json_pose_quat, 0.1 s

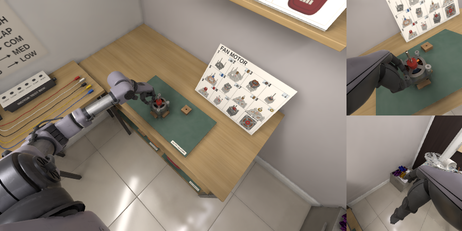R 402 -362 247, 31 13 -94, 38 -92 0, 96, tips 15 -12 123, 26 105 124, 5 106 125, -16 106 122, -40 102 103. L 451 448 103, -7 -19 -98, -100 4 7, 4, tips 15 -34 124, 22 -60 125, 5 -45 62, -12 -43 56, -28 -40 51. Base. Head 43 63. Camera 206 43 833, 33 31 -89, 68 -73 0
{"right": {"position": [0.402, -0.362, 0.247], "rotation": [0.035, -0.966, -0.193, -0.168], "gripper": 0.096, "thumb": [0.015, -0.012, 0.123], "index": [0.026, 0.105, 0.124], "middle": [0.005, 0.106, 0.125], "ring": [-0.016, 0.106, 0.122], "little": [-0.040, 0.102, 0.103]}, "left": {"position": [0.451, 0.448, 0.103], "rotation": [0.094, 0.692, -0.715, 0.045], "gripper": 0.004, "thumb": [0.015, -0.034, 0.124], "index": [0.022, -0.060, 0.125], "middle": [0.005, -0.045, 0.062], "ring": [-0.012, -0.043, 0.056], "little": [-0.028, -0.040, 0.051]}, "base": [0.000, 0.000, 0.000], "head": [0.754, 1.101]}

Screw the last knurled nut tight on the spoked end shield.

{"right": {"position": [0.403, -0.362, 0.247]}, "left": {"position": [0.452, 0.449, 0.103], "rotation": [0.098, 0.688, -0.717, 0.044], "gripper": 0.001, "thumb": [0.014, -0.035, 0.124], "index": [0.022, -0.058, 0.124], "middle": [0.005, -0.045, 0.063], "ring": [-0.012, -0.041, 0.056], "little": [-0.027, -0.040, 0.051]}}
